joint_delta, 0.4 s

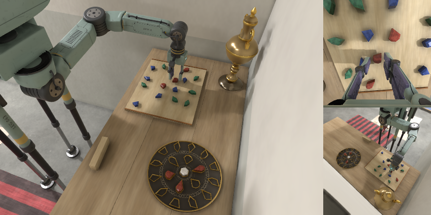R joints -97 101 94 87 -102 -87 -82, 565 458 50, 0 0 -100, -100 -5 0, 35. Torso joints 603. Base. Camera 862 -341 794, -28 59 -76, 90 43 0

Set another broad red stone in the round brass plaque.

R502491506499509506504500
